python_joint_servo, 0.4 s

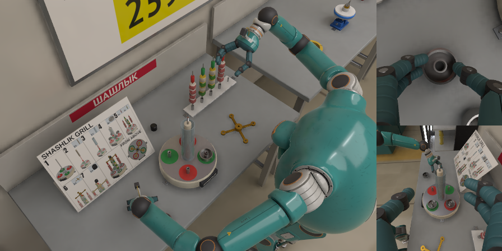R joints 69 57 -12 113 -74 73 -98, 441 -73 453, 22 85 -47, 97 -24 0, 74, tips 0 -46 146, 12 44 147, -12 46 146. L joints 49 73 -51 77 -77 49 -131, 552 399 35, 36 -35 -86, -70 -72 0, 40, tips 0 29 145, 12 -24 146, -12 -32 147. Torso joints 473. Base. Camera 91 804 1334, 31 -51 -80, -86 -51 0
right.servo_j([1.206, 0.999, -0.215, 1.966, -1.297, 1.280, -1.713])
right.gripper.move(0.074)
right.move_thumb(0.000, -0.046, 0.146)
right.move_index(0.012, 0.044, 0.147)
right.move_middle(-0.012, 0.046, 0.146)
left.servo_j([0.848, 1.268, -0.883, 1.338, -1.351, 0.858, -2.290])
left.gripper.move(0.040)
left.move_thumb(0.000, 0.029, 0.145)
left.move_index(0.012, -0.024, 0.146)
left.move_middle(-0.012, -0.032, 0.147)
torso.move(0.473)
base.move(0.000, 0.000, 0.000)

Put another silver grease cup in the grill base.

right.servo_j([1.208, 1.000, -0.215, 1.966, -1.297, 1.281, -1.712])
right.gripper.move(0.075)
right.move_thumb(0.000, -0.047, 0.146)
right.move_index(0.012, 0.045, 0.147)
left.servo_j([0.847, 1.268, -0.885, 1.340, -1.353, 0.855, -2.289])
left.gripper.move(0.073)
left.move_thumb(0.000, 0.047, 0.146)
left.move_index(0.012, -0.043, 0.147)
left.move_middle(-0.012, -0.043, 0.147)
